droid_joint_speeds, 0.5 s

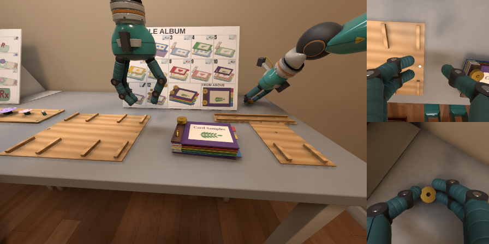R joints 72 65 -71 85 -118 42 -69, 660 -299 24, 62 11 -77, 40 -90 19, 17, tips 0 -18 145, 12 14 145, -12 19 147. L joints 92 42 -70 87 89 -91 147, 503 82 85, -1 0 -100, -12 -99 0, 39, tips 0 29 145, 12 -28 147, -12 -28 147. Torso joints 471. Base. Head -3 30. Camera 198 -5 187, 87 -4 -50, -5 -100 0

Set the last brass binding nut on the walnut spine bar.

[0.12, 0.29, -0.01, 0.54, 0.21, 0.15, -0.13, 0.98, 0.000, 0.000, 0.000, 0.000, 0.000, 0.000, 0.000, 0.000, 0.000, -0.01, -0.01, 0.00, -0.01, 0.00, 0.00, 0.00, 0.69, 0.000, 0.000, 0.000, 0.000, 0.000, 0.000, 0.000, 0.000, 0.000, 0.001, 0.000, 0.000, 0.000, 0.00, 0.00]
